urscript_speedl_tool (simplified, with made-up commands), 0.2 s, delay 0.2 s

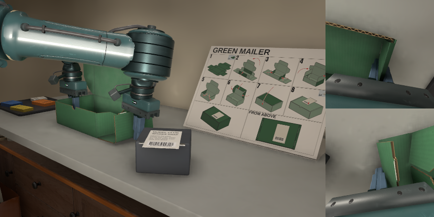R -72 286 861, -10 99 8, -73 -13 67, 0. L -319 275 1084, 0 100 0, -73 0 68, 8. Base. Camera 1159, 0 23 97, 100 0 0

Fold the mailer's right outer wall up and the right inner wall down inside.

right: speedl(in_tool([-0.002, 0.013, -0.031, -0.70, 0.02, 0.02]), a=5)
right: rq_move(223)
left: speedl(in_tool([0.000, 0.000, 0.000, 0.00, 0.00, 0.00]), a=5)
left: rq_move(244)
set_base([0.000, 0.000, 0.00])
